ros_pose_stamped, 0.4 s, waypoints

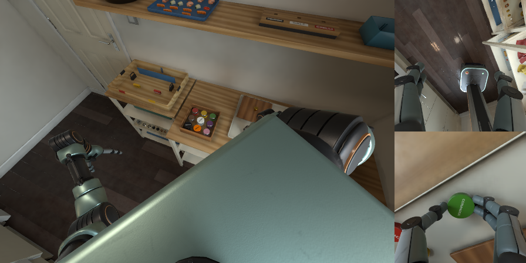R 223 -566 880, 1 -1 -100, 99 11 1, 47, tips 0 -32 145, 12 31 146, -12 33 146. L 544 237 1006, 0 0 -100, 0 -100 0, 126, tips 0 75 145, 12 -74 147, -12 -74 147. Base. Camera 105 -39 1684, 39 -28 -88, -58 -82 0
right_pose: {position: {x: 0.2232, y: -0.5663, z: 0.8800}, orientation: {x: 0.668, y: 0.744, z: 0.000, w: 0.004}}
right_gripper: {position: 0.0466}
right_thumb: {thumb_x: 0.0000, thumb_y: -0.0319, thumb_z: 0.1448}
right_index: {index_x: 0.0115, index_y: 0.0306, index_z: 0.1459}
right_middle: {middle_x: -0.0115, middle_y: 0.0329, middle_z: 0.1461}
left_pose: {position: {x: 0.5440, y: 0.2373, z: 1.0063}, orientation: {x: -1.000, y: 0.000, z: 0.001, w: 0.001}}
left_gripper: {position: 0.1261}
left_thumb: {thumb_x: 0.0000, thumb_y: 0.0751, thumb_z: 0.1454}
left_index: {index_x: 0.0115, index_y: -0.0741, index_z: 0.1465}
left_middle: {middle_x: -0.0115, middle_y: -0.0741, middle_z: 0.1465}
base: {forward: 0.0000, left: 0.0000, turn_left: 0.000}

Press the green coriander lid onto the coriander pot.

right_pose: {position: {x: 0.2372, y: -0.5640, z: 0.9300}, orientation: {x: 0.670, y: 0.742, z: 0.004, w: 0.000}}
right_gripper: {position: 0.0316}
right_thumb: {thumb_x: 0.0000, thumb_y: -0.0266, thumb_z: 0.1436}
right_index: {index_x: 0.0115, index_y: 0.0259, index_z: 0.1463}
right_middle: {middle_x: -0.0115, middle_y: 0.0271, middle_z: 0.1452}
left_pose: {position: {x: 0.5441, y: 0.2371, z: 1.0066}, orientation: {x: -1.000, y: 0.000, z: 0.001, w: 0.001}}
base: {forward: 0.0005, left: 0.0003, turn_left: 0.000}
